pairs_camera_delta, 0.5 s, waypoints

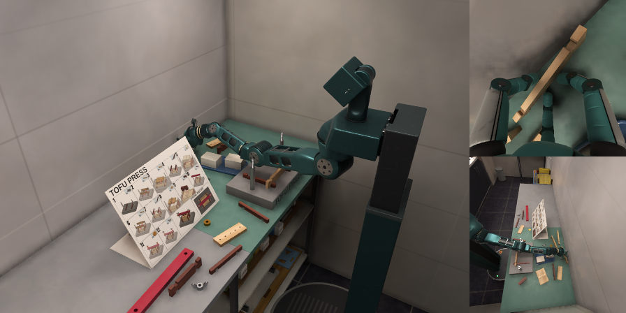R -238 -30 1906, -43 55 72, 83 55 8, 36, tips 0 -27 153, 23 13 153, -23 13 153. Base. Camera 1001, -1 -85 -53

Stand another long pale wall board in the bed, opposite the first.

position x=-1 y=+3 z=+2 rotation rx=+0.0 ry=+0.0 rz=+0.1 grip=-16 thumb thumb_x=+0 thumb_y=+12 thumb_z=+0 index index_x=-9 index_y=-5 index_z=+0 middle middle_x=+6 middle_y=-4 middle_z=+1
